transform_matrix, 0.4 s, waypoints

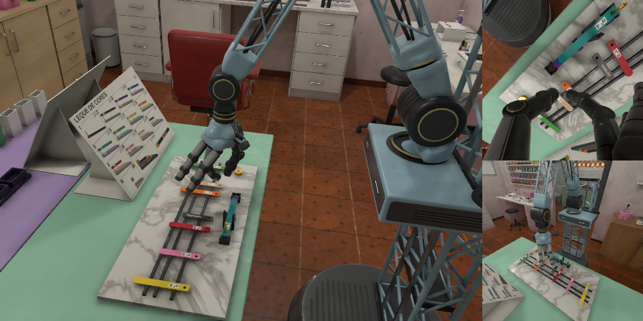R 583 38 115, 1 1 -100, 70 71 1, 12, tips 0 -19 175, 30 124 157, 0 16 178, -30 125 157. Camera 421 944 778, 10 -82 -56, -99 -15 5
matrix: -0.712 0.702 0.005 0.583 0.702 0.712 0.006 0.038 0.000 0.008 -1.000 0.115; gripper: 0.012; thumb: 0.000 -0.019 0.175; index: 0.030 0.124 0.157; middle: 0.000 0.016 0.178; ring: -0.030 0.125 0.157

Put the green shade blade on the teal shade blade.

matrix: -0.957 0.291 0.002 0.609 0.291 0.957 -0.002 -0.054 -0.003 -0.002 -1.000 0.115; gripper: 0.013; middle: 0.000 0.017 0.178
